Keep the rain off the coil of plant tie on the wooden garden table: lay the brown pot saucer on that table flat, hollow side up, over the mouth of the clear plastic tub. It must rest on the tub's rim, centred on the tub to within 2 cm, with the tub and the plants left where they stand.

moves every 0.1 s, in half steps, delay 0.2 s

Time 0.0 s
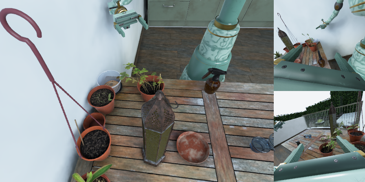C552 R494595410547513413412498453110e524545474 L639588373404514524528543586110e704549424

hold
R505498489
R514498471502500501500
R523496449507502503500
R533496431511502505488
R540494419513500505500
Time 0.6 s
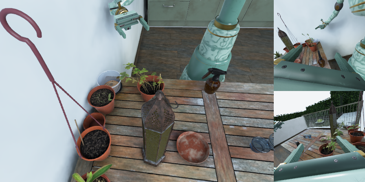C552 R496595403546516413412499453110e528548473 L639588373404514524528543586110e704549424

R543494412517500505488
R545494411522502505500
R547494411521502507488e528512473
R550494415522500509500e524510467
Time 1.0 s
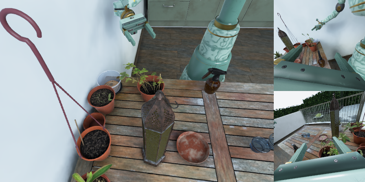C552 R504594387546527415412501453087e534550471 L639588373404514524528543586110e704548424

R552492415521498511488
R555490419520498515500
R561490421517498518486
R562488424513498521500
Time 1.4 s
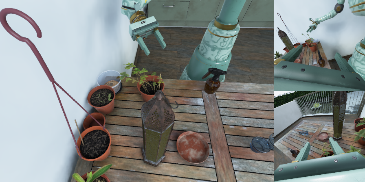C552 R516593368543543421412503453063e539552465 L639588373404514524528543586110e704549424

R565488427510498523487e532504455
R566490428505496526500
R566490428499494528494
R566492428495494528500
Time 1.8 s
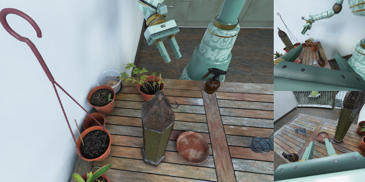C552 R530591351536557426413493451036e544553456 L639588373404514524528543586110e704549424

R569494427490496529500
R569494427489496526500
R568496429490496524500
R561500436492496518500
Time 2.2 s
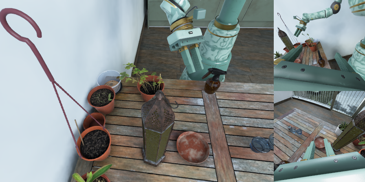C552 R545589334527560425419472449030e553552445 L639588373404514524528543586110e704549424

R553500446495496513500
R541500458498498510500
R529502471
R518502483
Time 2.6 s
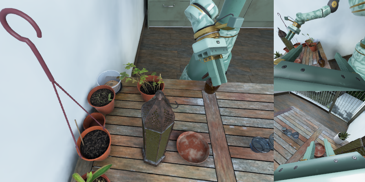C552 R558589320522559422425460448030e560549434 L639588373404514524528543586110e704549424

hold
hold
hold
hold
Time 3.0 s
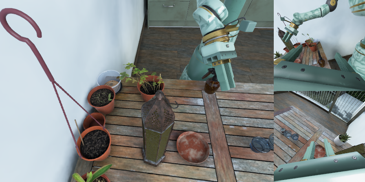C552 R561589317521560423425459448030e563547430 L639588373404514524528543586110e704549424

hold
R500504500 L500504500
R500514500e510514497 L500514500e507512499
R500524500e513526499 L499524502e512524498
R499532502e511536500 L501530503e511532500
R502536501e509538499 L502538501e505536498
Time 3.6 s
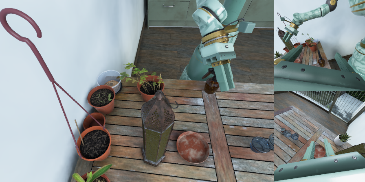C552 R561591317521560422425459448030e563548430 L639590373404514524528543586110e704549423

R500546500e508540497 L500546500e500540496
R500550500e506540496 L500550500e499540493
R500546500e505540498 L500546500e502540496
R499542502e505542498 L500542500e503540497
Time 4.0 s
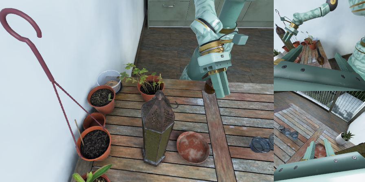C552 R561601317521560423425459448030e566559429 L639600373404514524528543586110e705559423

R499540502e504542500 L499540502e504540500
R502538501e504542500 L499538502e506540500
R500538500e505542498 L500540500e504540500
R500542500e505542498 L500542500e503540499
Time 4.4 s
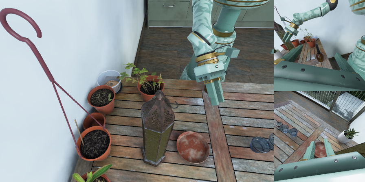C552 R561610317521560423425459448030e566566429 L639609373404514524528543586110e706566422

R500540500e505542498 L500538500e504540500
R500540500e504542500 L502540501e504540500
R499538502e504542500 L501540503e504542500
R499540502e504542500 L500540500e503542499
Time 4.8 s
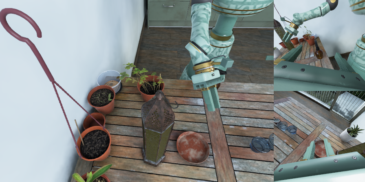C552 R561619317521560423425459448030e568575429 L639618373404514524528543586110e707575422

R500540500e505542498 L500538500e504540500
R500540500e505542498 L500540500e504540500
R500538500e505542498 L499538502e504540500
R502538501e504542500 L500538500e504540500
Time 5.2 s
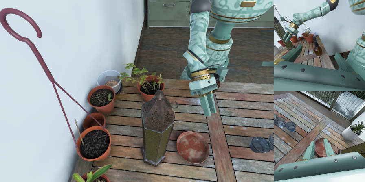C552 R561629317521560423425459448030e569587428 L639628373404514524528543586110e708586422

R500538500e504542500 L500540500e505540498
R499538502e507542499 L500538500e507540499
R500538500e507542499 L500538500e506540500
R500538500e505542498 L499538502e506542500
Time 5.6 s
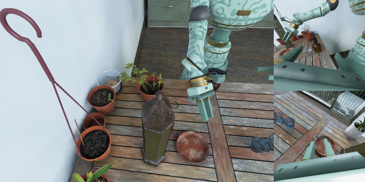C552 R561637317521560423425459448030e570594428 L639636373404514524528543586110e709593421

R500538500e507544499 L499540502e506542500
R500540500e507544499 L500540500e507542499
R500538500e509544499 L500538500e510540497
R500528500e512544498 L500530500e513538499
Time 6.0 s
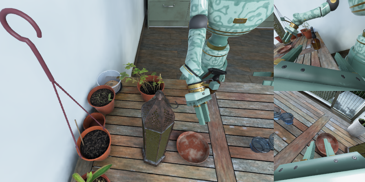C552 R561645317521560423425459448030e571603428 L639644373404514524528543586110e710602421

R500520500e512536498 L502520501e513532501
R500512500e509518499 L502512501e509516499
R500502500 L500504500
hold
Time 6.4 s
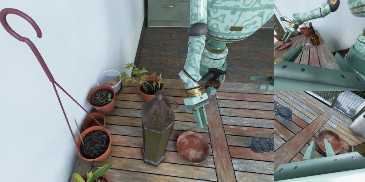C552 R561652317521560423425459448030e573612427 L639651373404514524528543586110e713611421

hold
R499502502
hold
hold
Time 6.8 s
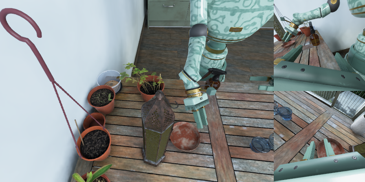C552 R561653317521560423425459448030e574613427 L639652373404514524528543586110e713611421

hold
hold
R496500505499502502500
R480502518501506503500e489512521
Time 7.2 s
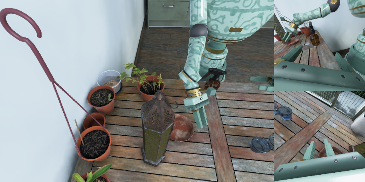C552 R561653317521560423425459448030e574613427 L639652373404514524528543586110e713611421

R462506540501514503500e471524549
R459504563499518502500e459532578
R476500574498516499500e453530593
R498498568497512497500e457522588
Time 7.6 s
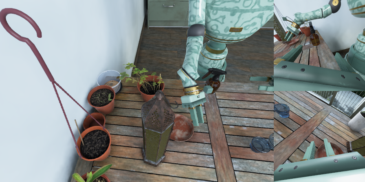C552 R556653321515561422423458452030e571616433 L639652373404514524528543586110e713611421

R510496549497506497500e470512563
R510498523499502497500e485504531
R504500506
hold
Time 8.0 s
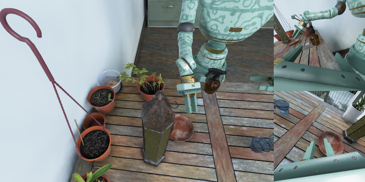C552 R554653335509559420418458460030e563620450 L639652373404514524528543586110e713611421

hold
R502510490500500500496
R503522477500500500493
R503530471
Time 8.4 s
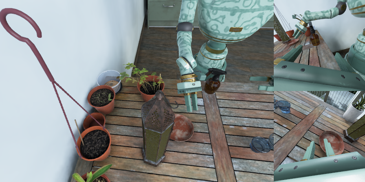C552 R555653336509559420418458461030e562620451 L639652373404514524528543586110e713611421

R501534470500502500497
R498534478
R495532485
R494526493
